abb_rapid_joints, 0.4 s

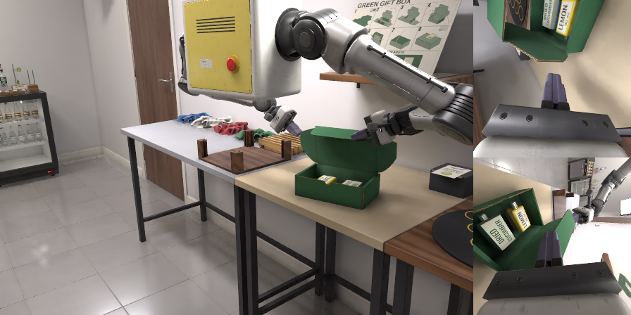R joints 12 65 -43 122 120 -53 7, 307 -192 223, -17 90 -41, -8 40 91, 0. L joints 45 55 -85 123 66 -25 72, 365 93 181, 15 -80 -59, -11 57 -81, 0. Torso joints 476. Base. Camera -805 -851 540, 64 71 -29, 73 -68 -4
T_ROB_R: MoveAbsJ [12.4,64.6,-43.1,121.6,119.9,-53.2,6.6], vmax, fine, tool0;
T_ROB_R: g_MoveTo 0.0;
T_ROB_L: MoveAbsJ [45.4,54.6,-84.6,123.1,66.0,-25.3,72.0], vmax, fine, tool0;
T_ROB_L: g_MoveTo 0.0;
Set_torso [476.4];
Set_base [0.0,0.0,0.0];

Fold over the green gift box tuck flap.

T_ROB_R: MoveAbsJ [10.4,69.2,-37.7,113.1,129.9,-61.7,-3.9], vmax, fine, tool0;
T_ROB_L: MoveAbsJ [45.5,54.8,-84.7,123.1,66.3,-25.3,71.7], vmax, fine, tool0;
T_ROB_L: g_MoveTo 0.3;
Set_base [0.0,-0.1,0.0];
